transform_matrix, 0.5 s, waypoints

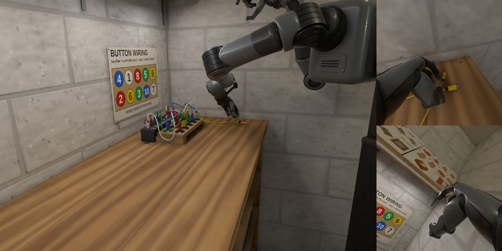R 532 59 1402, 68 46 -57, 47 33 82, 43, tips 17 6 119, 27 87 120, 6 44 75, -13 40 67. L 568 49 893, -38 -27 -88, -72 68 10, 8, tips 17 -29 108, 25 -63 108, 6 -44 75, -13 -40 67. Base. Camera -442 959 1226, 82 -50 -27, -53 -85 -2
right matrix: -0.569 0.468 0.676 0.532 0.822 0.333 0.461 0.059 -0.009 0.819 -0.574 1.402; gripper: 0.043; thumb: 0.017 0.006 0.119; index: 0.027 0.087 0.120; middle: 0.006 0.044 0.075; ring: -0.013 0.040 0.067
left matrix: -0.577 -0.722 -0.382 0.568 -0.677 0.685 -0.271 0.049 0.457 0.103 -0.883 0.893; gripper: 0.008; thumb: 0.017 -0.029 0.108; index: 0.025 -0.063 0.108; middle: 0.006 -0.044 0.075; ring: -0.013 -0.040 0.067
base: 0.000 0.000 0.000

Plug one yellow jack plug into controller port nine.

right matrix: -0.565 0.470 0.679 0.532 0.825 0.332 0.457 0.059 -0.011 0.818 -0.575 1.402
left matrix: -0.577 -0.722 -0.383 0.547 -0.677 0.685 -0.271 0.037 0.457 0.103 -0.883 0.874; thumb: 0.017 -0.029 0.107; index: 0.025 -0.064 0.108
